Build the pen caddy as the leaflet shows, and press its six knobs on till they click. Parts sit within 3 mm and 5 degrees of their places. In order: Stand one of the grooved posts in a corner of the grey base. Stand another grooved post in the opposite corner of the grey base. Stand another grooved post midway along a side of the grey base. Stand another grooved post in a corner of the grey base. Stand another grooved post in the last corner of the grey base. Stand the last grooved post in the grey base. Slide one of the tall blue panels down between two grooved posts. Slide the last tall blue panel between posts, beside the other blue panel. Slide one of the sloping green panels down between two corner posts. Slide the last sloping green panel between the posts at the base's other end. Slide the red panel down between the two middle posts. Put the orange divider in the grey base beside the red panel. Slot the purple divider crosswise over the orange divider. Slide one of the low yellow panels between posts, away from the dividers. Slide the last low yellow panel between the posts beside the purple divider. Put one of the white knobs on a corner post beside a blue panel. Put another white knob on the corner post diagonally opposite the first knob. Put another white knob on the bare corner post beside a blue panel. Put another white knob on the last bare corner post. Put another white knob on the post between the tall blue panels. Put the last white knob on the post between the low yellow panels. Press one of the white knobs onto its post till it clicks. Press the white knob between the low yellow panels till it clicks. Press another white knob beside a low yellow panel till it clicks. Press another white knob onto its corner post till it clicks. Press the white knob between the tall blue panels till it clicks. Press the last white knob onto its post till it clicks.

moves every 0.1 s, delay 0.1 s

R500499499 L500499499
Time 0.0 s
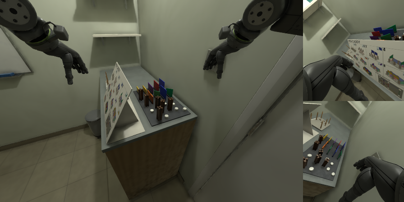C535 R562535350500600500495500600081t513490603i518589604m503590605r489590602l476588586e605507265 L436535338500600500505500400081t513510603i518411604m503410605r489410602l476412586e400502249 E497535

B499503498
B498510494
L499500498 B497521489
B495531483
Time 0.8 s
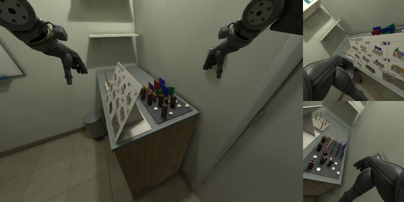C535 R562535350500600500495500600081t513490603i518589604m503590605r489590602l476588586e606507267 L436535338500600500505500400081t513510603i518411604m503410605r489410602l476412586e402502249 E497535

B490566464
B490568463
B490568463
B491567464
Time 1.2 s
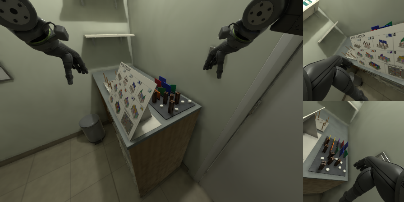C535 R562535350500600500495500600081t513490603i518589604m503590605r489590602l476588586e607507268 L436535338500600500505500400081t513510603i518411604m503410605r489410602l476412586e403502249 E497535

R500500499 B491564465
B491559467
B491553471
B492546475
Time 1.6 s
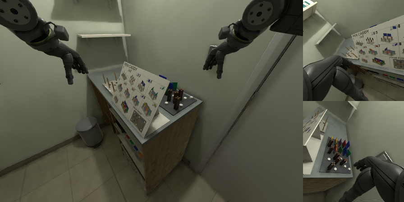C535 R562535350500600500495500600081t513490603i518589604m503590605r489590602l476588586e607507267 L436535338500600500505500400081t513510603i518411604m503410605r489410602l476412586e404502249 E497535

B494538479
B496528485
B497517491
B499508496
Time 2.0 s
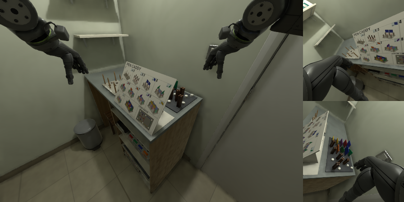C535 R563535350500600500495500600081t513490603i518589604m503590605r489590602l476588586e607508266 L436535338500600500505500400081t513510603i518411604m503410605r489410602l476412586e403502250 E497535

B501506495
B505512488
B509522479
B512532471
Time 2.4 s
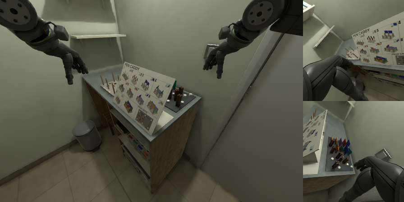C535 R562535350499600500495500600081t513490603i518589604m503590605r489590602l476588586e603508266 L436534338499600500505500400081t513510603i518411604m503410605r489410602l476412586e399502248 E497535

B515541463
B519549456
B522554451
B524558447
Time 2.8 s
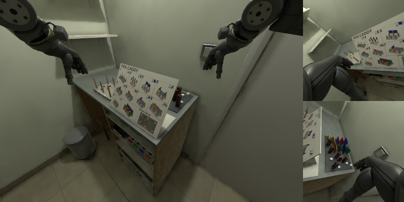C535 R562535350500600500495500600081t513490603i518589604m503590605r489590602l476588586e606507267 L436535338500600500505500400081t513510603i518411604m503410605r489410602l476412586e403502247 E497535

B525561443
B526564441
B526565441
B526564442
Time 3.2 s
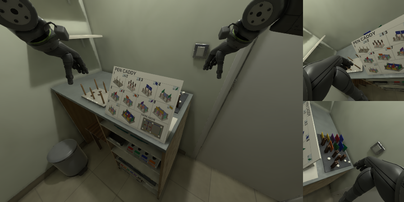C535 R562535350500600500495500600081t513490603i518589604m503590605r489590602l476588586e607507267 L436535338500600500505500400081t513510603i518411604m503410605r489410602l476412586e403502246 E497535

B525561444
B524557447
B521552451
B518546457
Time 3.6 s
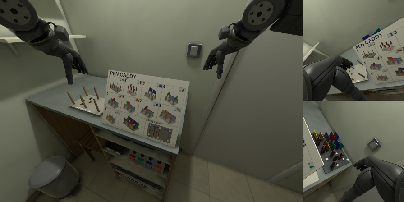C535 R562535350500600500495500600081t513490603i518589604m503590605r489590602l476588586e607507266 L436535338500600500505500400081t513510603i518411604m503410605r489410602l476412586e403502247 E497535

B515539465
B512531472
B508522480
B505512489
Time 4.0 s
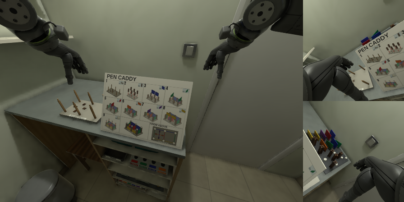C535 R563535350500600500495500600081t513490603i518589604m503590605r489590602l476588586e606507265 L436535338500600500505500400081t513510603i518411604m503410605r489410602l476412586e402502248 E497535

hold
hold
hold
hold
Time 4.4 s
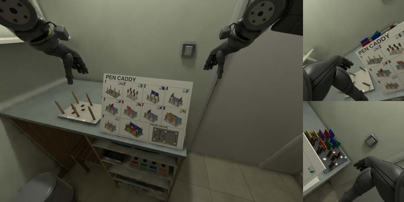C535 R562535350500600500495500600081t513490603i518589604m503590605r489590602l476588586e604508265 L436535338500600500505500400081t513510603i518411604m503410605r489410602l476412586e400502249 E497535

hold
hold
R500497499 L500497499
R501493498e500494501 L501493498e500494501
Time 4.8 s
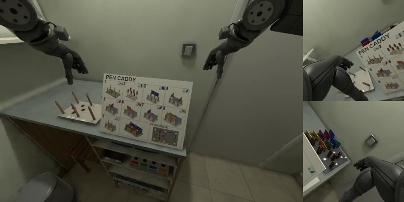C535 R562535350500600500495500600081t513490603i518589604m503590605r489590602l476588586e605507265 L436535338500600500505500400081t513510603i518411604m503410605r489410602l476412586e401502249 E497535

R501487498e500488501 L501487498e500488501
R500482498e500481501 L500482498e500481501
R500477499e499476501 L499477499e500476501
R499471499e499473501 L499471499e501473501
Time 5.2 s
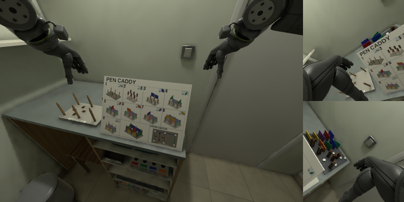C535 R562535350500600500495500600081t513490603i518589604m503590605r489590602l476588586e604508265 L436535338500600500505500400081t513510603i518411604m503410605r489410602l476412586e400503249 E497535

R500466499e497470501 L500466499e502471501
R500466499e497471501 L500466499e502471501
R500468499e498472501 L500468499e502472501
R500472498e499473501 L500472499e500473501
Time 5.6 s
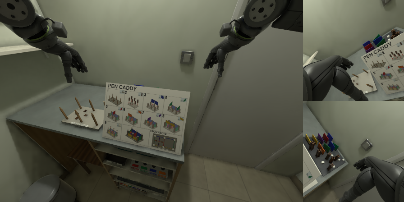C535 R562533350500600500495500600081t513490603i518589604m503590605r489590602l476588586e604508265 L436533338500600500505500400081t513510603i518411604m503410605r489410602l476412586e401502249 E497535

R500473498e500473501 L500473499e500473501
R500473498e500473501 L500473498e500473501
R500473499e500473501 L500473498e500473501
R500472499e499473501 L500472498e500473501
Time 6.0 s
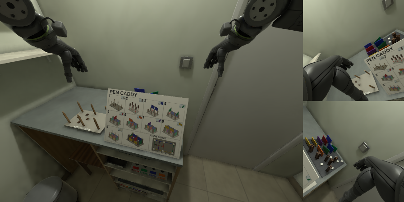C535 R562533350500600500495500600081t513490603i518589604m503590605r489590602l476588586e604508265 L436533338500600500505500400081t513510603i518411604m503410605r489410602l476412586e401502249 E497535

R500473499e499473501 L500473499e500473501
R500471499e499473501 L500472499e501473502
R500472498e499473501 L500472499e501473501
R500473498e500474501 L500473499e500473501
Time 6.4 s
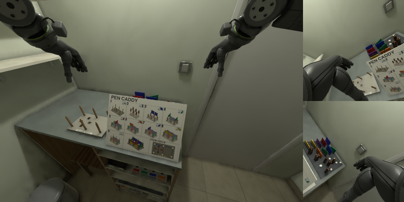C535 R562533350500600500495500600081t513490603i518589604m503590605r489590602l476588586e604508265 L436533338500600500505500400081t513510603i518411604m503410605r489410602l476412586e401502249 E497535

R500473498e500473501 L500472498e500473501
R500473499e500473501 L500473498e500473501
R500473499e499473501 L500473498e500473501
R500473499e499473501 L500473499e501473501
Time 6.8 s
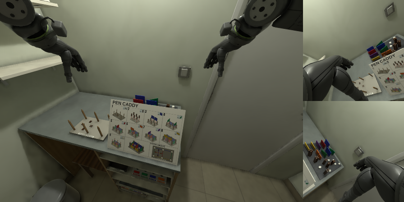C535 R562533350500600500495500600081t513490603i518589604m503590605r489590602l476588586e604508265 L436533338500600500505500400081t513510603i518411604m503410605r489410602l476412586e401502249 E497535

R500472498e499473501 L500473499e501473501
R500473498e500473501 L500473499e500473501
R500471498e499472501 L500471498e500473501
R500472499e499473502 L500472498e500473501
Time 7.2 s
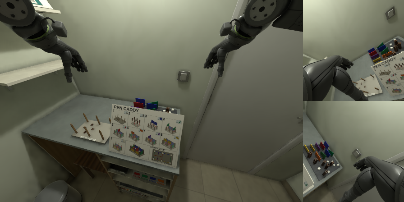C535 R562533350500600500495500600081t513490603i518589604m503590605r489590602l476588586e604508265 L436533338500600500505500400081t513510603i518411604m503410605r489410602l476412586e401502249 E497535

R500472499e499473502 L500473498e500473501
R500473499e500473502 L499473499e500473501
R500475498e500473501 L499474499e500473501
R500478498e501474501 L500478499e499474501
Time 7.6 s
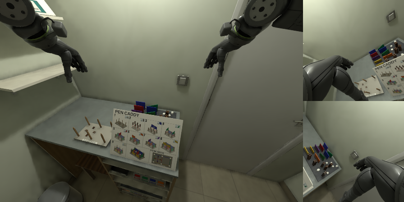C535 R562533350500600500495500600081t513490603i518589604m503590605r489590602l476588586e604508265 L436533338500600500505500400081t513510603i518411604m503410605r489410602l476412586e401503249 E497535

R500483498e501479501 L500483498e499479501
R500488498e501487502 L500489498e499486501
Re500494502
R499497499
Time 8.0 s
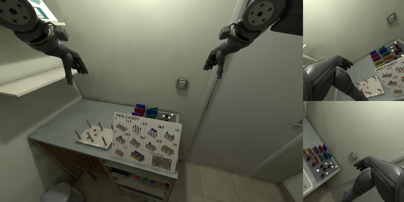C535 R562535350500600500495500600081t513490603i518589604m503590605r489590602l476588586e605508265 L436535338500600500505500400081t513510603i518411604m503410605r489410602l476412586e400502249 E497535

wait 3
R500499498
hold
Lr500501500
Li501500500m501500500r500517501l501507503
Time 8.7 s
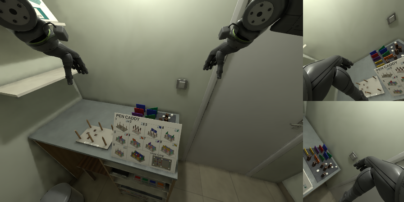C535 R562535350500600500495500600081t513490603i518589604m503590605r489590602l476588586e605508265 L436535338500600500505500400081t513510603i518411604m503410605r489410602l476412586e400502249 E497535

Li502500500r501544490l503531505
Lm502500500r502554465l506551489
Lr502539456l505547465
Ll503526460
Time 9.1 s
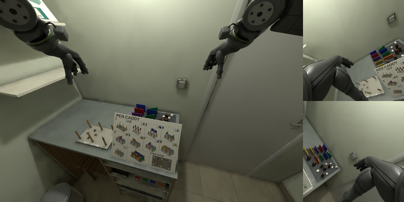C535 R562535350500600500495500600081t513490603i518589604m503590605r489590602l476588586e605508265 L436535338500600500505500400081t513510603i519411604m504410605r490452593l478442591e400502249 E497535

Ll501506475
hold
Lr500499496l501499497
L497499498
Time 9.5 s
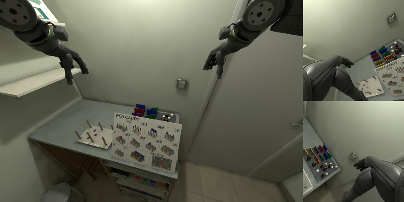C535 R562535350500600500495500600081t513490603i518589604m503590605r489590602l476588586e605508265 L436535338500600500505500400081t513511603i520411604m505410605r492467559l482468553e400502249 E497535

L489497497501499500500l500499498
L477494494501498501500e495502490
L462492491502496501500e492502482
L448491486502495501500e489504474
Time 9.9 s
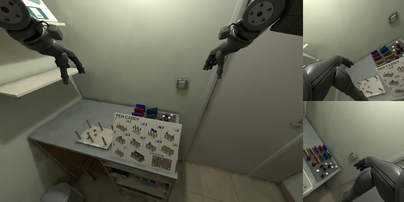C535 R562535350500600500495500600081t513490603i518589604m503590605r489590602l476588586e604508265 L432534337500600500507501400081t513511603i520411604m505410605r492466556l482467550e399502247 E497535

L435491480502494501500e485508468
L424494474502493500500e481513463
L416499467502494499500e478519459
L411507462502495498500e476525457
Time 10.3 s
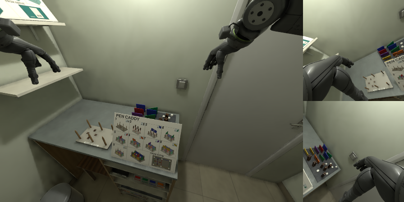C535 R562535350500600500495500600081t513490603i518589604m503590605r489590602l476588586e605508265 L411532331500600503513503401081t513511603i520411604m505410605r492466556l482467550e394505238 E497535

L411517457501496496500e475533457
L415530456500499494500e475540460
L423543457500502493500e475547465
L435556462499506492500e476552472
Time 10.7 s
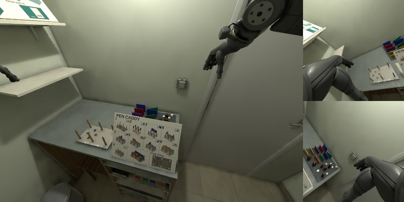C535 R562535350500600500495500600081t513490603i518589604m503590605r489590602l476588586e605508265 L382538318505600505517504402081t513511603i520411604m505410605r492466556l482467550e386515223 E497535

L450566470499511491500
L467574481499516491500e479559492
L484578493500520492500e481559503
L501577504500524493500e484558512
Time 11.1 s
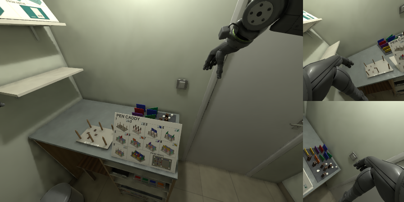C535 R562535350500600500495500600081t513490603i518589604m503590605r489590602l476588586e605508266 L366559309517599504505503400081t513511603i520411604m505410605r492466556l482467550e379533215 E497535

L515572514501528495500e487550522
L527563522502531498500e489543532
L535554527503532501500e492534537
L539544529504532504500e496526540
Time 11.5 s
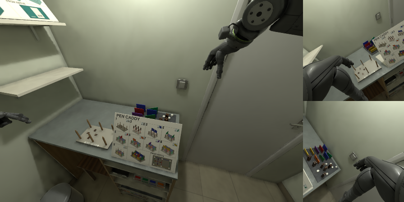C535 R562535350500600500495500600081t513490603i518589604m503590605r489590602l476588586e605508265 L371582314523597499474505404081t513511603i520411604m505410605r492466556l482467550e374550221 E497535

L540534529504532506500e499518541
L538526527504530507500e500513540
Re499498501 L534518524505528508500e502503538
L528512521505525509500e504497533
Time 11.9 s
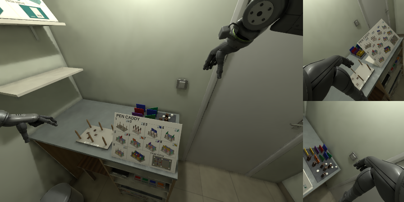C535 R562535350500600500495500600081t513490603i518589604m503590605r489590602l476588586e605508265 L383594323516599496442506419081t513511603i520411604m505410605r492466556l482467550e373558233 E497535

Re498499501 L523506517505523510500e504490530
L518502514504521510500e505487527
L513500510503516508500e504489521
L509499507502512506500e504491516
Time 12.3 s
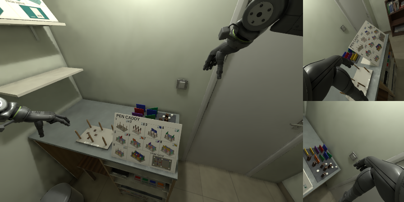C535 R562535350500600500495500600081t513490603i518589604m503590605r489590602l476588586e605507265 L389597329505600498423503437081t513511603i520411604m505410605r492466556l482467550e374556243 E497535

L506499504502508505500e503492511
Le501497507
hold
hold
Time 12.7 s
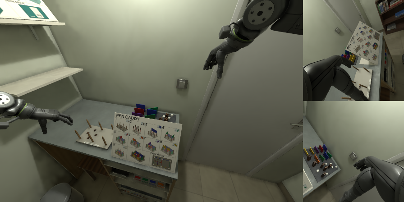C535 R562535350500600500495500600081t513490603i518589604m503590605r489590602l476588586e605507265 L391597331500600500417500444081t513511603i520411604m505410605r492466556l482467550e375553246 E497535

L501499499500500500500
hold
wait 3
L502498497
hold
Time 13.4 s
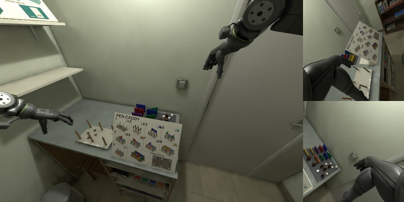C535 R562535350500600500495500600081t513490603i518589604m503590605r489590602l476588586e605507265 L391597331500600500417500444081t513511603i520411604m505410605r492466556l482467550e375554247 E497535

hold
hold
hold
E507501
E528504
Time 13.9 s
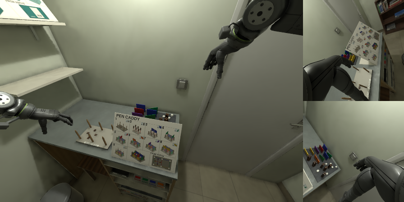C535 R562535350500600500495500600081t513490603i518589604m503590605r489590602l476588586e605507265 L391597331500600500417500444081t513511603i520411604m505410605r492466556l482467550e375554246 E497535

E559509
E592515
E621520
E641523
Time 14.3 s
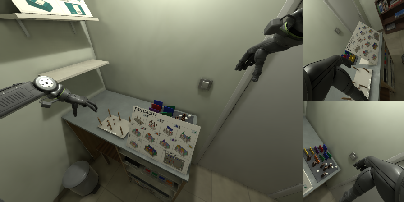C537 R591534331500600500521500598081t513490603i518589604m503590605r489590602l476588586e610506238 L421596356500600500406500467081t513511603i520411604m505410605r492466556l482467550e383553279 E512537

E649524
E645523
E628520
L500499498 E601516
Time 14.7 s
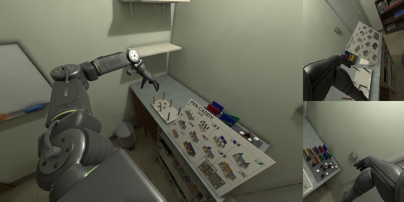C543 R634532261500600500574500568081t513490603i518589604m503590605r489590602l476588586e595504174 L510594381500600500404500528081t513511603i520411604m505410605r492466556l482467550e434551339 E547543

E565511
L500499498
hold
hold
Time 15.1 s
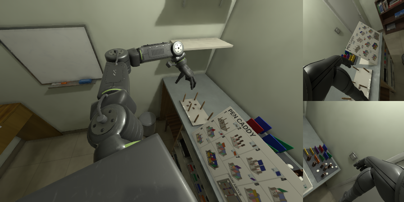C546 R637531223500600500590500544081t513490603i518589604m503590605r489590602l476588586e576503150 L552593373500600500416500554081t513511603i520411604m505410605r492466556l482467550e468550354 E564546

hold
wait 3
B500501497
B500506490
B500512481
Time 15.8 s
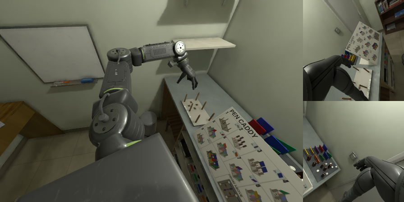C546 R637531222500600500590500544081t513490603i518589604m503590605r489590602l476588586e575503150 L553593372500600500416500555081t513511603i520411604m505410605r492466556l482467550e469550355 E564546

B499517471
B499522463
B500527454
B500532447
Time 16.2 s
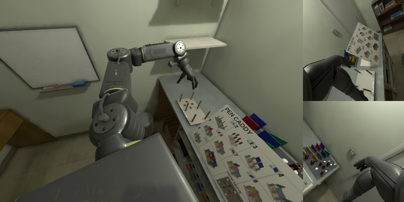C546 R637531222500600500590500544081t513490603i518589604m503590605r489590602l476588586e575503150 L553593372500600500416500555081t513511603i520411604m505410605r492466556l482467550e468550355 E564546

B500536440
B500540434
B501543428
B501545423
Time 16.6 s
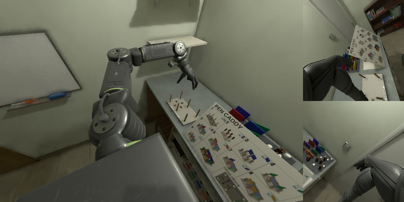C546 R637531222500600500590500544081t513490603i518589604m503590605r489590602l476588586e575503150 L553593372500600500416500555081t513511603i520411604m505410605r492466556l482467550e469550355 E564546

B502547420
B502549418
B502550417
B501549416
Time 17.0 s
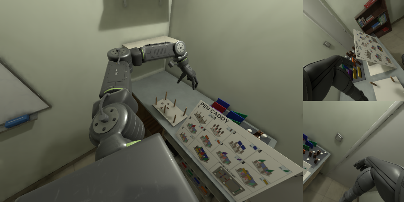C546 R638531222500600500590500544081t513490603i518589604m503590605r489590602l476588586e576503150 L554593372500600500416500555081t513511603i520411604m505410605r492466556l482467550e469550355 E564546

B501549417
B501548419
B501546422
B501544426
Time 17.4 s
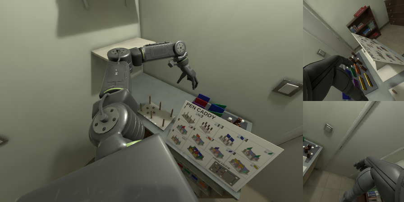C546 R638531222500600500590500544081t513490603i518589604m503590605r489590602l476588586e576503150 L554593372500600500416500555081t513511603i520411604m505410605r492466556l482467550e469550355 E564546

B501541431
B501538437
B500533444
B500529451
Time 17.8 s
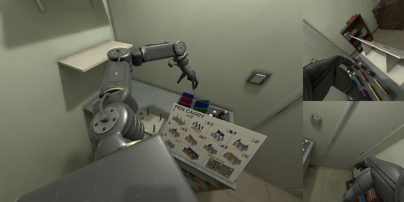C546 R638531222500600500590500544081t513490603i518589604m503590605r489590602l476588586e576503150 L554593372500600500416500555081t513511603i520411604m505410605r492466556l482467550e469550354 E564546

B500524459
B500520467
B499514476
B499509485
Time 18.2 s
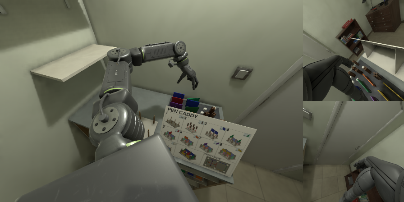C546 R638531222500600500590500544081t513490603i518589604m503590605r489590602l476588586e575503149 L554593372500600500416500555081t513511603i520411604m505410605r492466556l482467550e469550354 E564546

hold
hold
hold
hold
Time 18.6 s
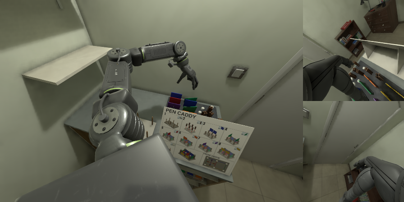C546 R637531222500600500590500544081t513490603i518589604m503590605r489590602l476588586e575503149 L553593372500600500416500555081t513511603i520411604m505410605r492466556l482467550e469550354 E564546

hold
hold
E498500
E480501
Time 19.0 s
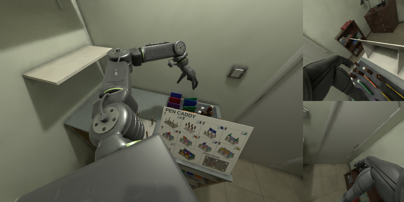C546 R637531222500600500590500544081t513490603i518589604m503590605r489590602l476588586e575503150 L553593372500600500416500555081t513511603i520411604m505410605r492466556l482467550e469550355 E564546

E449503
E415506
E389508
E379508
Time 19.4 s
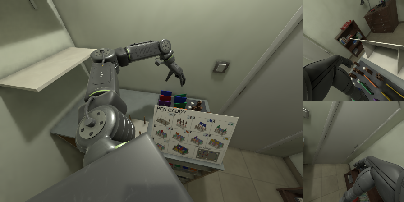C546 R637531245500600500582500558081t513490603i518589604m503590605r489590602l476588586e587503163 L529592379500600500408500540081t513511603i520411604m505410605r492466556l482467550e449550348 E555546

E388508
E415506
hold
hold
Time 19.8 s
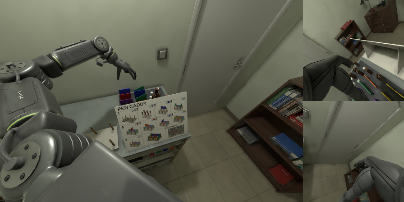C548 R615530305500600500546500589081t513490603i518589604m503590605r489590602l476588586e609502210 L458592375500600500400500494081t513511603i520411604m505410605r492466556l482467550e401549311 E527548

hold
hold
hold
hold
hold
